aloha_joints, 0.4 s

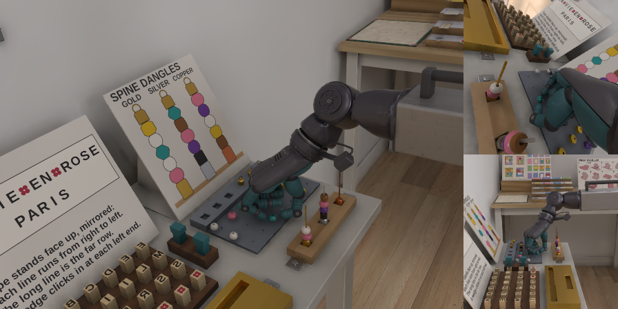R joints -18 87 148 33 -62 -52, 681 313 806, -2 8 -100, 47 88 6, 8, tips 18 29 104, 18 67 105, 6 36 87, -9 31 78, -19 32 70. Torso joints 528. Base. Camera 186 635 1300, 76 -39 -51, -51 -85 -11
[-0.311, 1.524, 0.148, 0.579, -1.085, -0.913, 0.08, 0.018, 0.029, 0.104, 0.018, 0.067, 0.105, 0.006, 0.036, 0.087, -0.009, 0.031, 0.078, -0.019, 0.032, 0.070, 0.528, 0.000, 0.000, 0.000]

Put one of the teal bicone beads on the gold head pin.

[-0.311, 1.517, 0.148, 0.581, -1.079, -0.917, 0.03, 0.018, 0.033, 0.104, 0.018, 0.063, 0.105, 0.006, 0.037, 0.087, -0.009, 0.031, 0.077, -0.018, 0.033, 0.071, 0.528, 0.000, 0.000, 0.000]
